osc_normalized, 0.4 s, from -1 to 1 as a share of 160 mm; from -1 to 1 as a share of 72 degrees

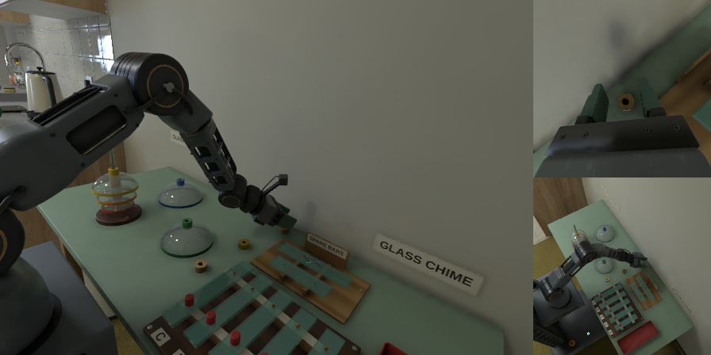R 670 -71 47, 71 -49 -50, -57 -82 -1, 49. Camera 84 -444 439, 73 58 -36, 64 -76 8

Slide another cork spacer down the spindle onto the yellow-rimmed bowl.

[0.000, -0.003, -0.127, 0.000, 0.000, 0.000, -0.04]
